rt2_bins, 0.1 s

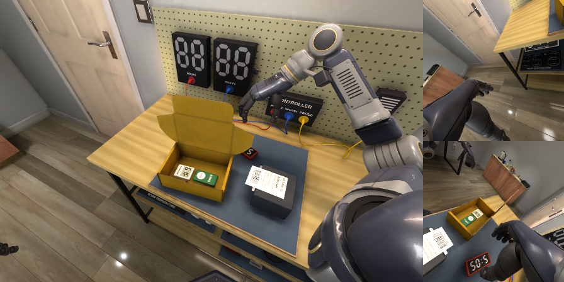R 459 -310 217, -3 2 -100, 40 92 0, 70, tips 15 4 125, 21 89 126, 4 89 125, -13 89 122, -28 91 109. L 303 378 89, 0 0 -100, -100 0 0, 96, tips 15 12 123, 21 -106 124, 4 -106 125, -13 -107 122, -28 -104 102. Base. Head -20 46. Camera 109 -28 555, 66 -24 -72, -34 -94 0

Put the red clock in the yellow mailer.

0 135 129 115 128 130 141 70 128 128 128 128 128 128 128 128 128 128 128 128 128 128 128 128 128 128 128 128 128 0 128 128 128 128 128 128 128 128 128 128 128 128 128 128 128 128 128 128 128 128
